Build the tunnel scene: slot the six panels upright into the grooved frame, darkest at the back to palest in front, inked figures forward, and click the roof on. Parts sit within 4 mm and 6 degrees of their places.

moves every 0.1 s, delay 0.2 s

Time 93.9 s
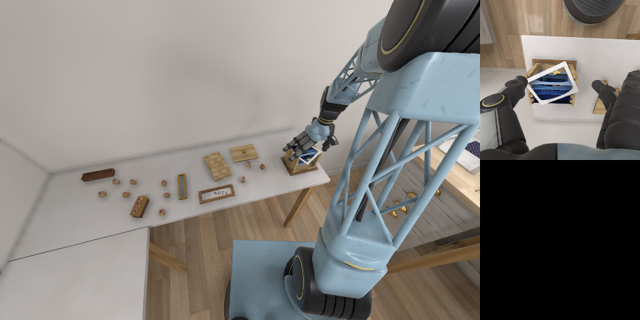C550 R586656395501600499404501474133t500422676i530622660m500578679r470625657e560510313

R497505495
R497505495t500499500
R497505496
R497505496
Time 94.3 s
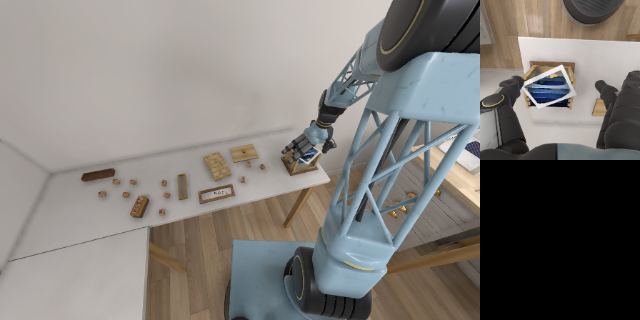C550 R585658393501600499404501474140t500417676i530622660m500581679r470625657e560510313

R497504497
R498504497
R498503497
R499503497
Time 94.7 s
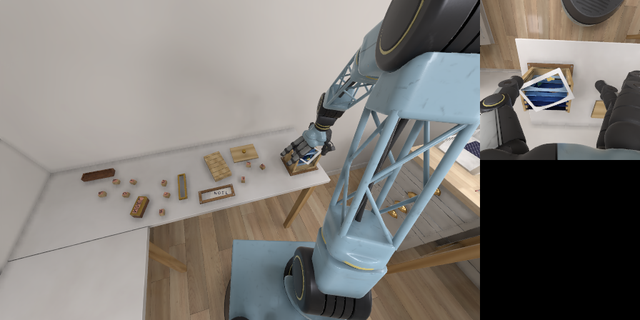C550 R583660391501600499404501474140t500417676i530622660m500581679r470625657e560510313

R499505498
R500508499
R500511500
R500513500
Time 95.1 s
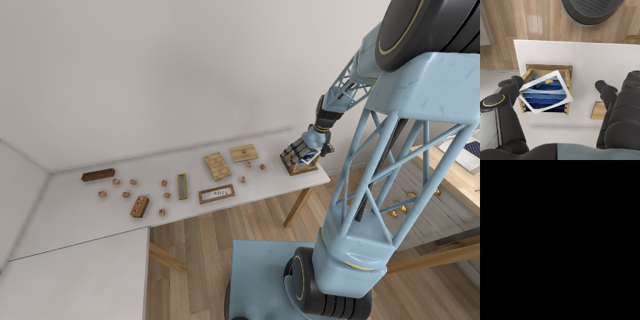C550 R583662390501600499404501474140t500417676i530622660m500581679r470625657e560510314

R500513500
R500513500
R500511500
R500508500
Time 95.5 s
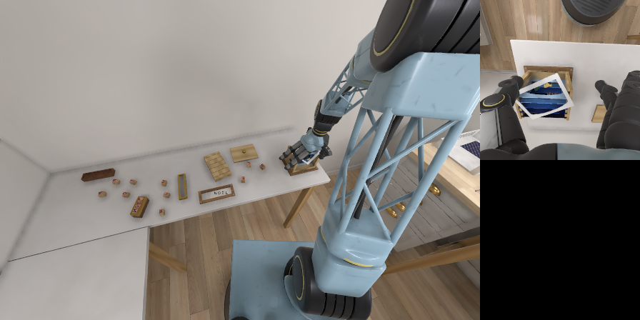C551 R583667390501600499404501474140t500417676i530622660m500581679r470625657e561512317

R500504500
hold
hold
hold
